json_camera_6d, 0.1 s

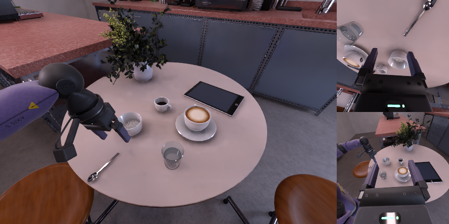R 232 -73 150, -77 -38 52, 63 -56 53, 68. L -146 65 370, 23 67 70, -94 -2 33, 68. Camera 406, 0 -73 -68
{"right": {"position": [0.232, -0.073, 0.150], "rotation": [-0.090, -0.733, -0.674, 0.633, -0.565, 0.530], "gripper": 0.068}, "left": {"position": [-0.146, 0.065, 0.370], "rotation": [-0.242, 0.740, -0.627, -0.942, -0.025, 0.334], "gripper": 0.068}}

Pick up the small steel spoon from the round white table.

{"right": {"position": [0.232, -0.073, 0.150], "rotation": [-0.091, -0.733, -0.674, 0.632, -0.566, 0.530], "gripper": 0.068}, "left": {"position": [-0.160, 0.078, 0.381], "rotation": [-0.435, 0.658, -0.615, -0.895, -0.238, 0.377], "gripper": 0.068}}
